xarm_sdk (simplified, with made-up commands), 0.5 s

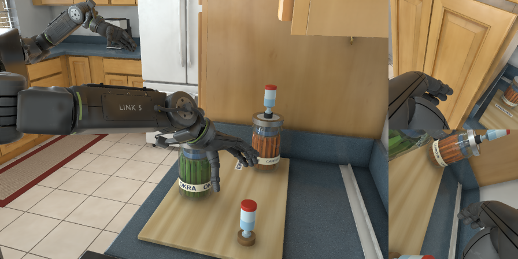R 584 -420 161, 29 -38 -88, 84 54 5, 81, tips 13 -20 98, 17 99 99, 3 99 100, -10 100 97, -24 97 79. L 435 248 361, 19 -78 -60, -94 -32 13, 81, tips 13 10 103, 18 -89 104, 3 -89 105, -11 -90 102, -24 -88 86. Base. Camera 322 -952 509, 29 88 -38, 95 -31 0
right.set_servo_cartesian([583.8, -419.8, 160.9, 176.9, 28.5, 121.0])
right.set_gripper_position(850)
right.move_thumb(12.7, -19.9, 98.3)
right.move_index(17.4, 98.5, 98.7)
right.move_middle(3.5, 99.3, 99.9)
right.move_ring(-10.0, 100.2, 96.6)
right.move_little(-24.0, 96.5, 79.3)
left.set_servo_cartesian([435.2, 248.0, 360.6, 167.6, -52.1, -61.1])
left.set_gripper_position(850)
left.move_thumb(12.6, 10.3, 103.3)
left.move_index(17.8, -89.0, 104.3)
left.move_middle(3.3, -89.5, 105.3)
left.move_ring(-10.6, -90.1, 102.1)
left.move_little(-23.7, -87.8, 85.8)
base.move(0.0, 0.0, 0.0)

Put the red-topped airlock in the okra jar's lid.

right.set_servo_cartesian([586.0, -439.9, 149.5, 176.3, 32.2, 129.2])
right.move_thumb(12.1, -19.8, 98.6)
right.move_index(17.5, 99.2, 98.9)
right.move_ring(-9.9, 99.7, 96.2)
right.move_little(-24.0, 96.7, 79.4)
left.set_servo_cartesian([435.3, 248.0, 360.4, 167.7, -52.1, -61.1])
base.move(0.1, -0.1, 0.0)
